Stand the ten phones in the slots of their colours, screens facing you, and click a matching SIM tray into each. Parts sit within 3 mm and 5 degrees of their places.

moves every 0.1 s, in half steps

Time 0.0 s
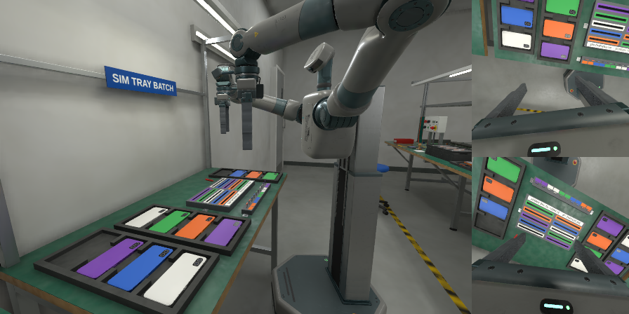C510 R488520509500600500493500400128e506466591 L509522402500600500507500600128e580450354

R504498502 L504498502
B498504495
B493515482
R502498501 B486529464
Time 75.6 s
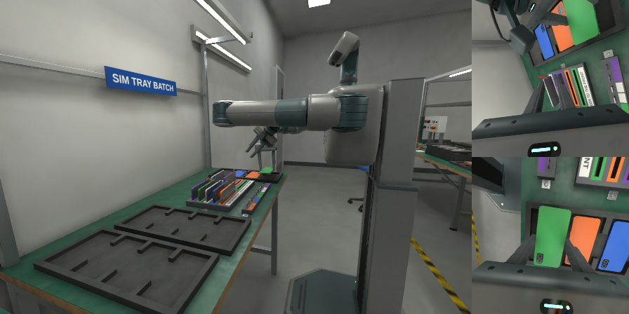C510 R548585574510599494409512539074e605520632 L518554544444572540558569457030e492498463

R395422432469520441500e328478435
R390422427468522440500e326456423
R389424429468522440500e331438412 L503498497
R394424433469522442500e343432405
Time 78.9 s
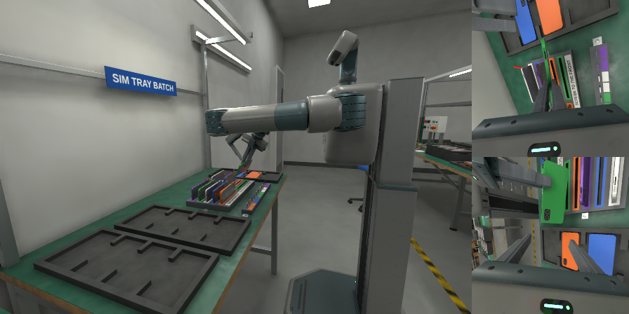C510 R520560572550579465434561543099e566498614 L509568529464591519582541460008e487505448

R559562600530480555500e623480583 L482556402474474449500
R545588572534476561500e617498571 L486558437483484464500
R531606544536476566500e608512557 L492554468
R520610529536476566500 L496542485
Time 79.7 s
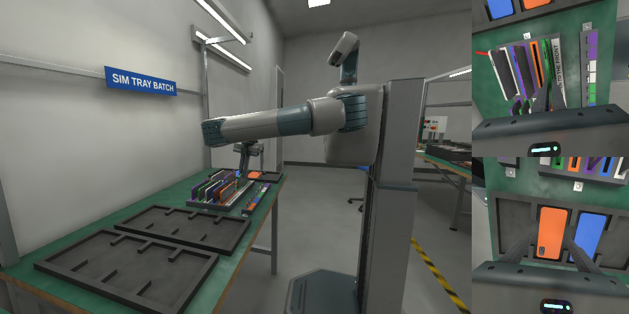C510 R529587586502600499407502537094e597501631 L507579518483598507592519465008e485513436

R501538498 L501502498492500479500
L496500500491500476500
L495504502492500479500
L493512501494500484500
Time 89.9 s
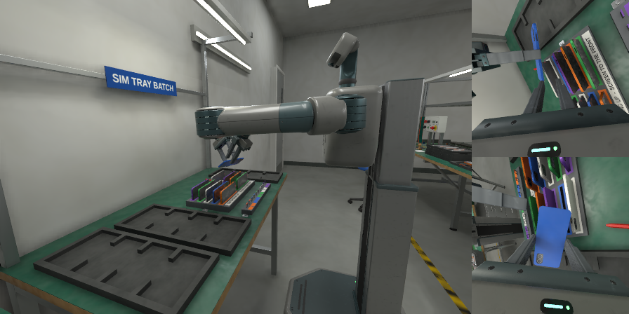C510 R493567552541579454445562556074e549505597 L490558531459578547555562444030e482504423

R486474433484518477500 L500470511517516521500
L501484507
hold
R503496497
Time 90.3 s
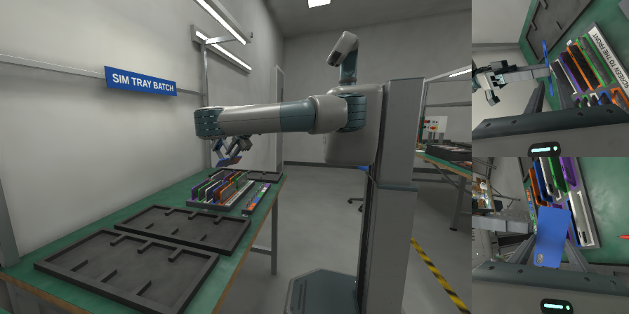C510 R491564544545571446456571555074e545507591 L490555532455571555545571445030e482505420

hold
hold
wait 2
R504498502
L502498501
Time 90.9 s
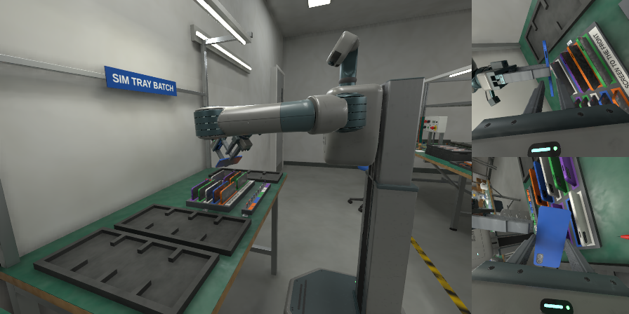C510 R491564544545571445456571555074e545507591 L490554533456571555545571445030e482505420

hold
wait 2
L503498499
hold
L497508507
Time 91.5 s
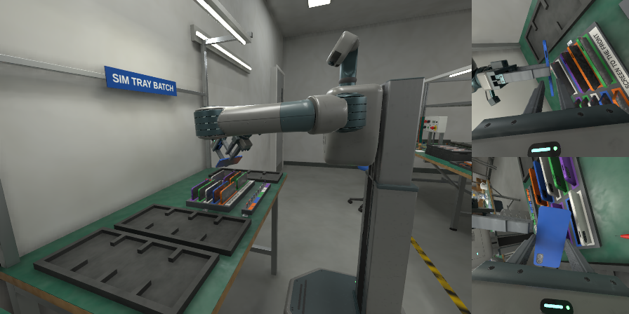C510 R491564544545571445456571555074e545507591 L490554533456571555545571445030e482505420

L487526520
L479538528
R503496499 L480536526
L488522517
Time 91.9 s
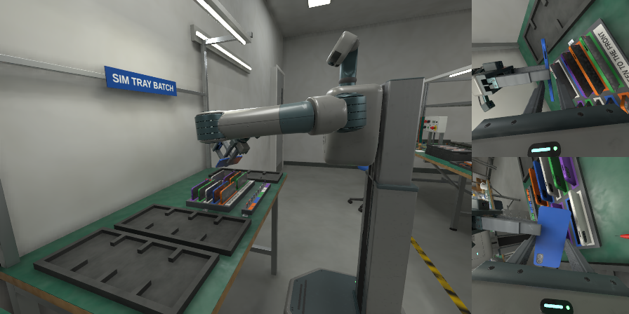C510 R491564544545571445456571555074e545507591 L487560537456571555545571445030e483508422

hold
L499502502500502500470
hold
L501500498500500500500
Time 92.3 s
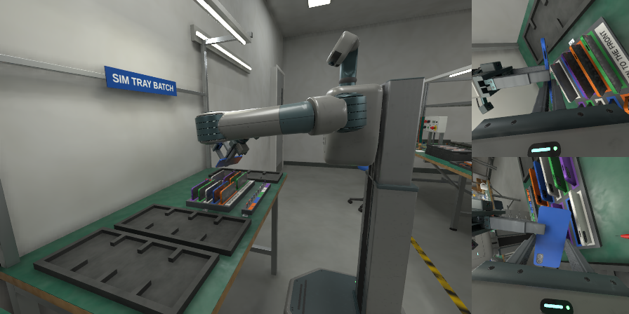C510 R491564544545571445456571555074e545507591 L486561538456571555545571445008e483509423

hold
R503498499500500500525
L503498499
hold
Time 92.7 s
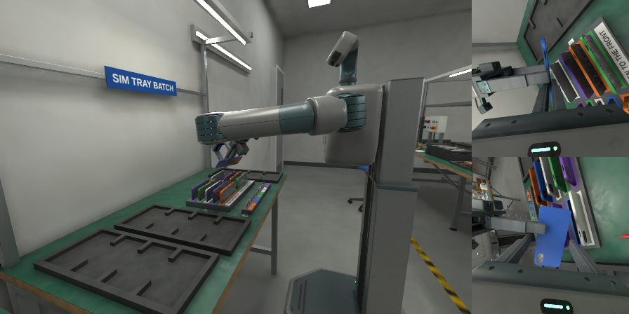C510 R491564544545571445456571555099e545507591 L486561537456571555545571445008e483509423

hold
R500490504 L501496498497496497500
R493476516499498502500 L497500492492488488500
R504466541502496505500 L496504485484476477500
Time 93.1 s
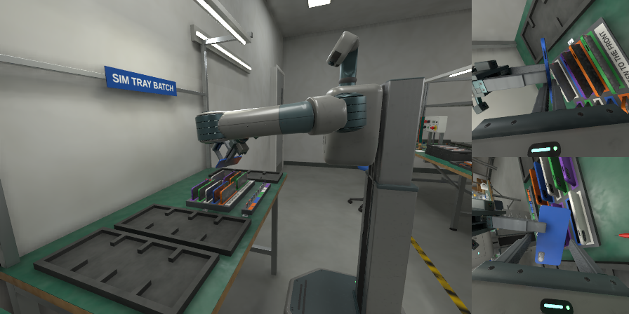C510 R490562546545571445456571555099e545506591 L486561537456574552549568445008e483508424

R531466568507492510500 L493508477476464465500
R565474590512488516500 L492510474470456458500
R594484598517482525500 L492508473467452455500
R608498592521476531460 L493508471466450454500
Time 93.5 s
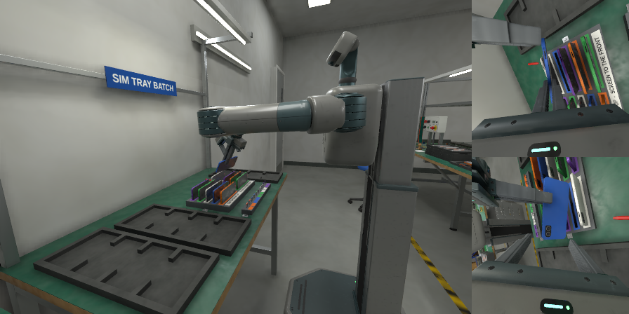C510 R497559557542577452448564556099e554501602 L484563534464587532571548449008e483504431

R615512572527470538460 L494506469466452454500
R613524550532466542460 L493514471471458461500
R611534531534462546460 L491538476482470472500
R607538519535460548460 L490560483
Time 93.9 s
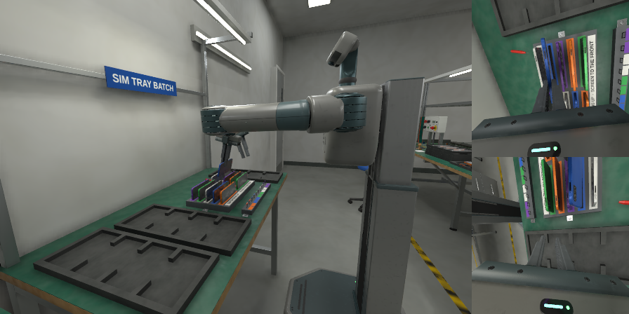C510 R517563568527593475423537553015e574496619 L482567529481598508591521463008e484503439

R604540511535460550487e605484559 L492570488496494494500e503538503
R598536506534462548500 L494566493498498499500
R582528503528468541500 L499554497
R563520501520476529500 L501538498
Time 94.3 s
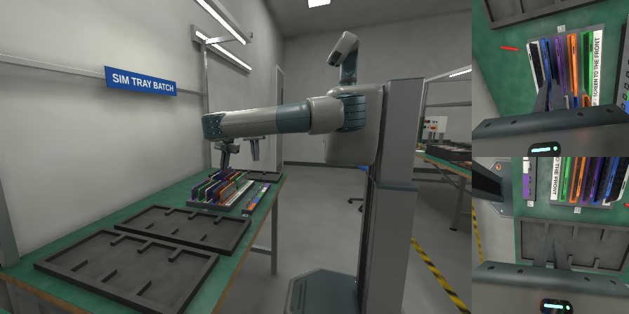C510 R532569570505600496408506540013e590494628 L482578528482598506592519465008e485509439

R536510498512486516500 L503522497501500498500
L504510495500500496500
R506500496 L504502495497500492500
L504500495496500485500
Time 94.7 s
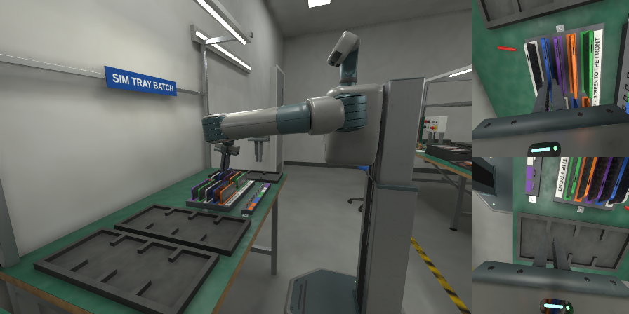C510 R535570570500600501407500536013e594494630 L482580528484599505592517464008e485510440

L501500498493500477500
L497500501493500475500
L495506502494500480500
L493514501496500485500
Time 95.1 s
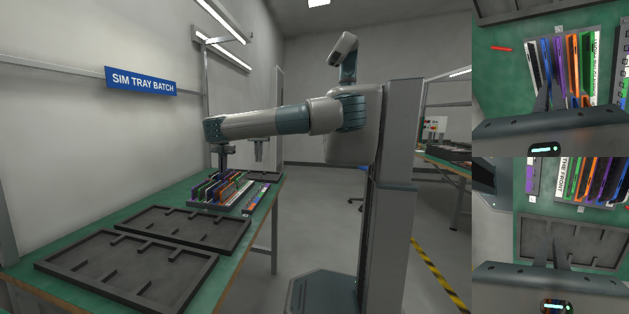C510 R535570570500600500407500536013e594494630 L481580529495600502593506464008e485511442

L494522499496500489500
L496522500
hold
hold
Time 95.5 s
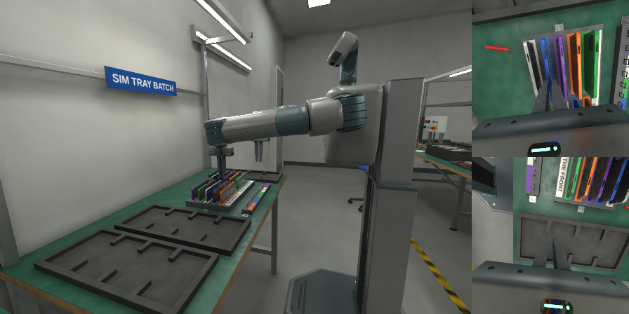C510 R535570570500600500407500536013e594494630 L480584529499600500593500464008e486514444

hold
L501500498500500500500
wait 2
R499498497
hold
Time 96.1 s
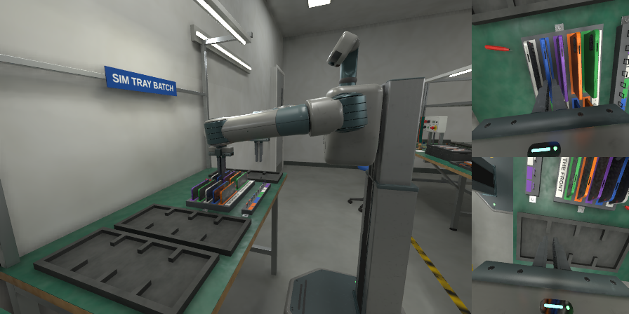C510 R535570570500600500407500536013e594494630 L480584529500600500593500464008e486514444

hold
hold
L501500498500500500511
hold
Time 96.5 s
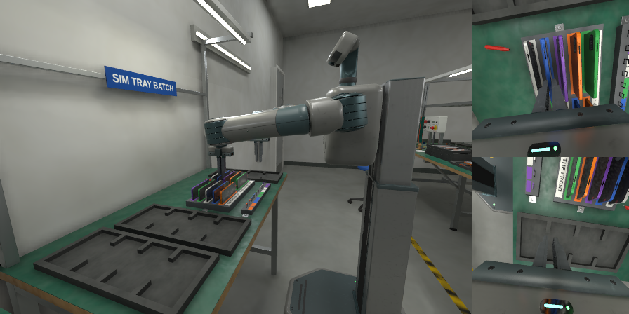C510 R535570570500600500407500536013e594494630 L480584529500600500593500464018e486514444

hold
hold
R502498495 L502494496
R504502476 L502476495
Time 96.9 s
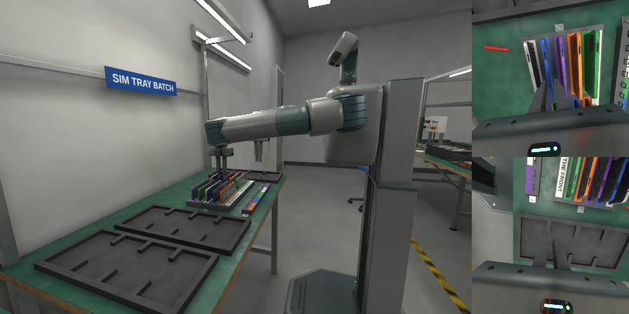C510 R535570570500600500407500536013e594494630 L480584529500600500593500464019e486514444

R505504450 L502452490
R508510407 L503436458
R511514371 L508432414500500500494e482464418
R513518346 L512446370e480472373
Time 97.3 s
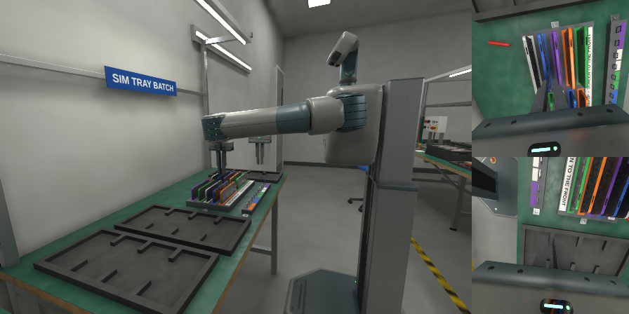C510 R536572556500600500407500536013e585495626 L480575522499600500593501464013e485510439

R511520332 L512462344e484480353
R506520328 L515478332501500498500e493492337
R497522328 L516488330e503494335
R485522331e364522372 L517492328
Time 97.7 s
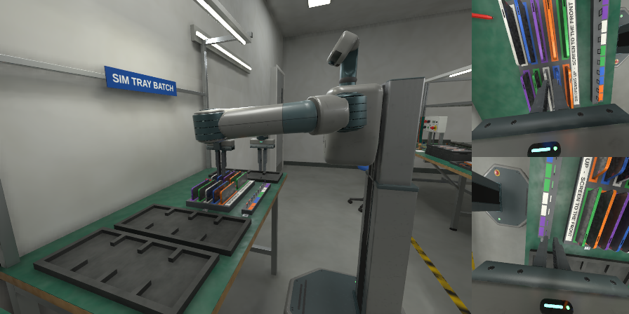C510 R536576529500600501407500536013e563498611 L482571496499600501593501464013e483507414

R471524332e373522361 L517494328
R458528337497500501500e389524361 L517496328
R450534347 L519496329
R460546384 L518496331
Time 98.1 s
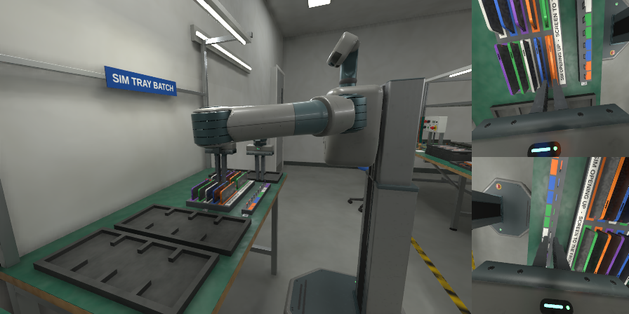C510 R529581504501600501407500536013e543501589 L484571469499600501593501464013e487506387

R473556427 L517494337
R490548467 L517494359e564490369
R498530490 L514496388
L510496428
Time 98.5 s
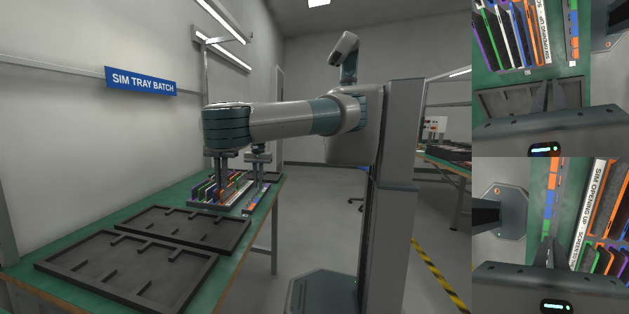C510 R526588497500600500407500536013e538507580 L486570447500600501593501464013e497505364

hold
hold
hold
hold
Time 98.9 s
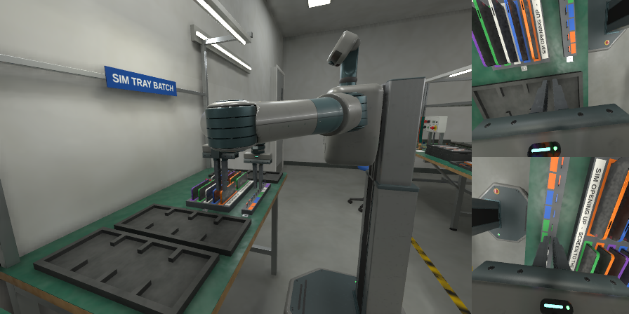C510 R526588497500600500407500536013e539507580 L486570444500600500593500464013e500505360

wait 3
R503498503 L503498503
hold
hold
L504496502
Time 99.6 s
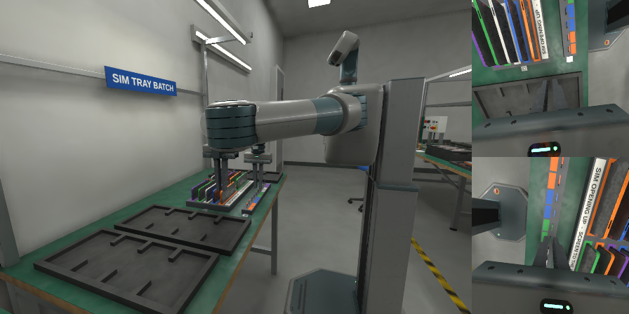C510 R526588497500600500407500536013e539507580 L486570444500600500593500464013e500505360

hold
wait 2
R504508502
R504518502
R504522502
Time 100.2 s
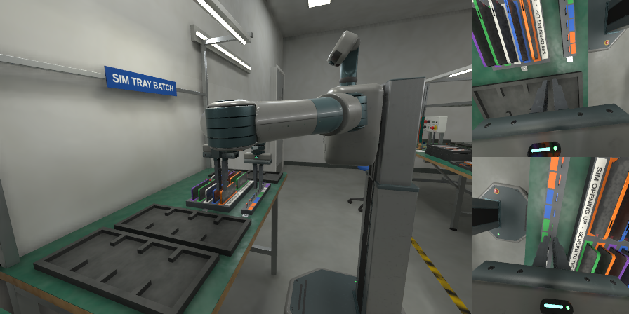C510 R526589497500600500407500536013e539508580 L486570444500600500593500464013e500505360

R504520502
hold
hold
hold
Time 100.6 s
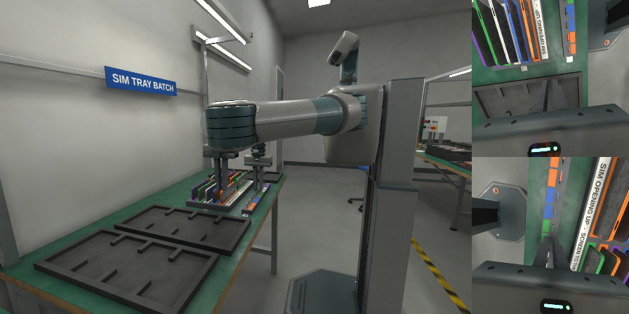C510 R527592497500600500407500536013e539510580 L486570444500600500593500464013e500505360

hold
R502498501500500500487
hold
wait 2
R502496501 L505500502
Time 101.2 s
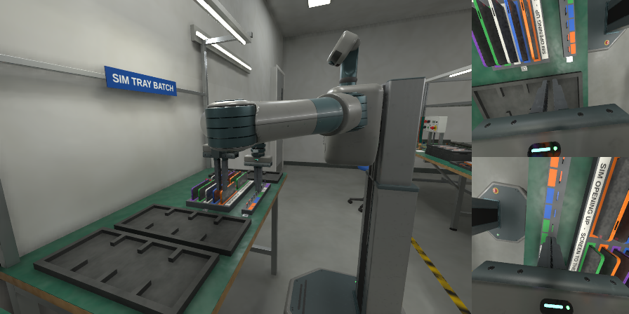C510 R527592497500600500407500536001e539510580 L486570444500600500593500464013e500505360

R504478502 L525504513
R503454503 L551510529
R498420514 L587516550
R491398531 L615526562
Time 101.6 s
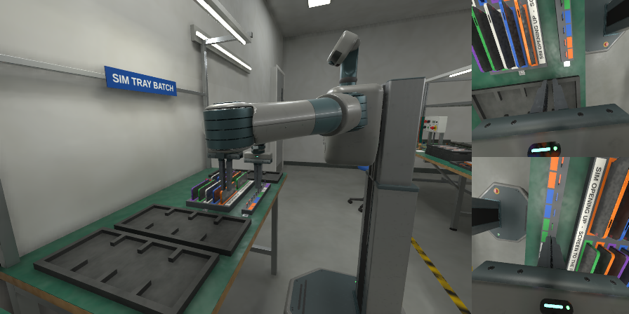C510 R526588498500600500407500536001e539506581 L490571446500600500593500464013e498506363

R478406565 L620546560
R465426598 L606566547
R456448625 L569578528
R451460636 L538578512
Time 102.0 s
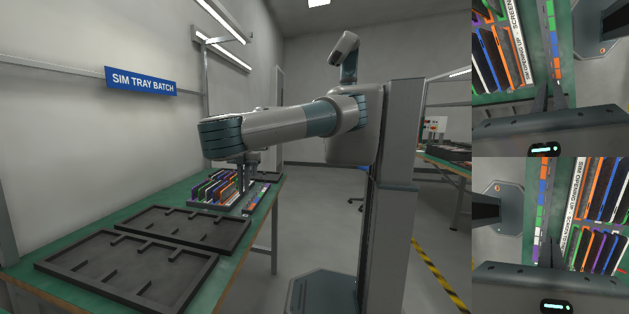C510 R522573510500600500407500536001e545497592 L509581455499600500593501464013e494513372

R452474638 L514556502
R453486630 L506530501
R463500608 Le499500502
R473508580
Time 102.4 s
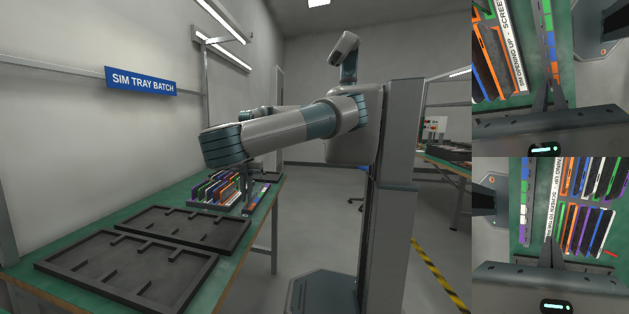C510 R514570531501600499407501536001e556496605 L510588456500600500593500464013e494517373

R485510548
hold
hold
hold
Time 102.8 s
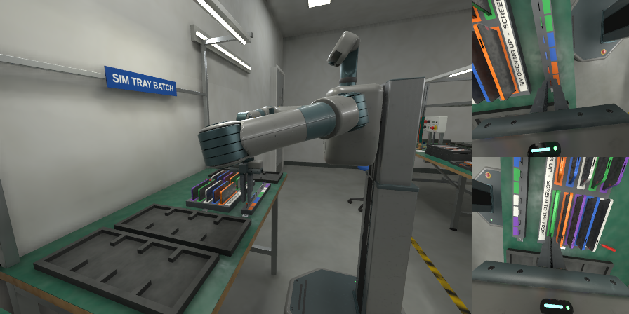C510 R512572537500600500407500536001e559497608 L510588456500600500593500464013e494517373

hold
hold
R501502498 L502500501
R502504496 L503504499
R501508494 L503508499
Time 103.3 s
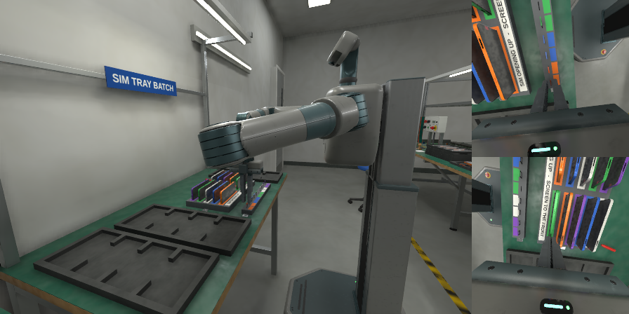C510 R512572537500600500407500536001e559497607 L510588456500600500593500464013e494517373

R499510493 L503510499
R501510494 L503512499
R501512498 L502512501
R502512501e497502497 L502512501
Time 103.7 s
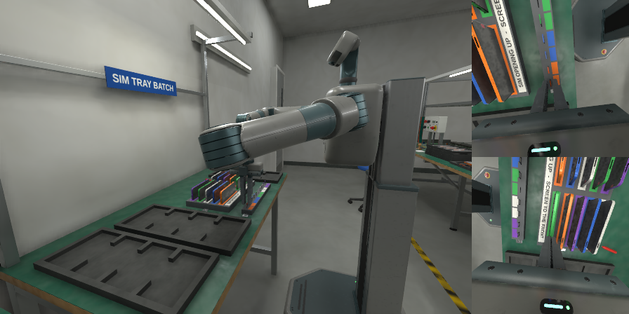C510 R511574536500600500407500536001e558498607 L510591455500600500593500464013e495518373

R504514502 L502508501
R503512503 L502506501
R504512502
R502510501
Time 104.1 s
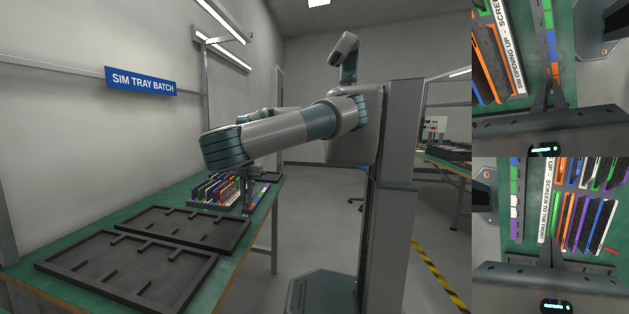C510 R512576536500600500407500536001e558499607 L510592456500600500593500464013e495519373

hold
hold
R502500501
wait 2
R502498501500500500512 L502498501500500500487
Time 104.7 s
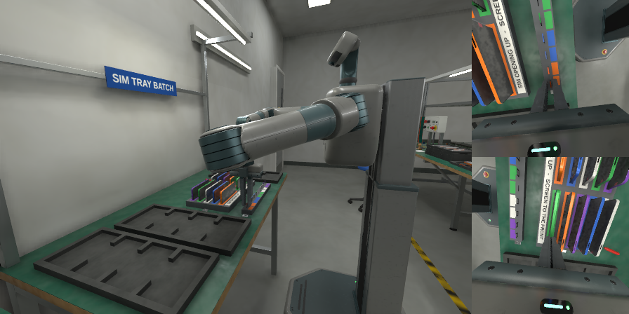C510 R511577536500600500407500536001e558499607 L510592456500600500593500464013e495519373

hold
R503498499
hold
R494500504
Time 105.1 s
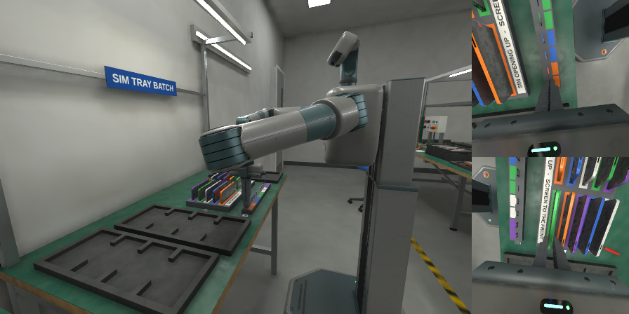C510 R511577536500600500407500536013e558499607 L510592456500600500593500464001e495519373

R480502511
R475508511
R486516507
R499518502
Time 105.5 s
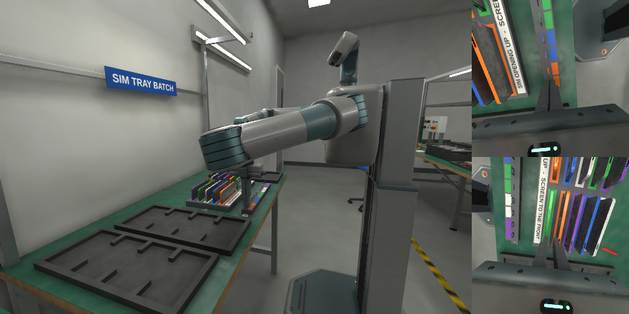C510 R508578538500600500407500536013e557500606 L510592456500600500593500464001e495519373

hold
hold
R504510500
hold
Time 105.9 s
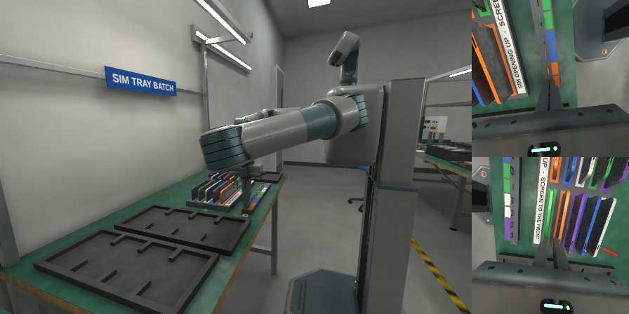C510 R508579537500600500407500536013e557501606 L510592456500600500593500464001e495519373

hold
R504490500 L502478501
R512474499 L501454503
R539470495 L498420510
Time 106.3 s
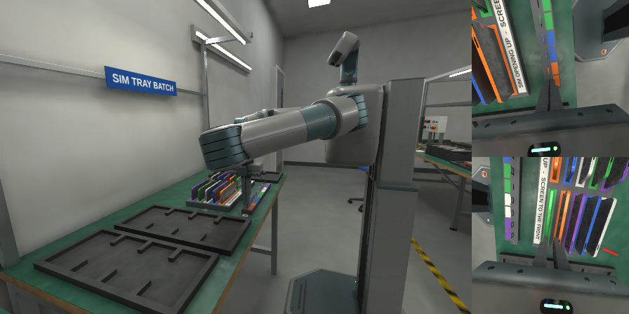C510 R509578537500600500407500536013e557500606 L510590456500600500593500464001e494518373

R575478489 L491398525
R608502484 L479404558
R624524481 L466424592
R624544481e522528519 L453446617
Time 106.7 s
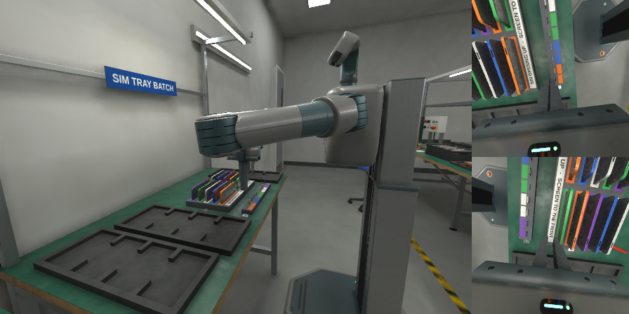C510 R520576535500600500407500536013e561500610 L508577461500600500593500464001e490510380

R614556478 L448460628
R590558480 L447472630
R565550481 L450484622
R538532488 L460498600
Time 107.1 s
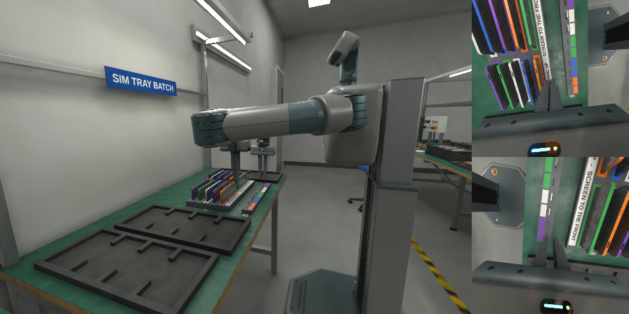C510 R536585532500600500407500536013e563506611 L500571480501600499593499464001e484507400

R518516493 L470510572
L484512541e496504540
Le497500521
hold
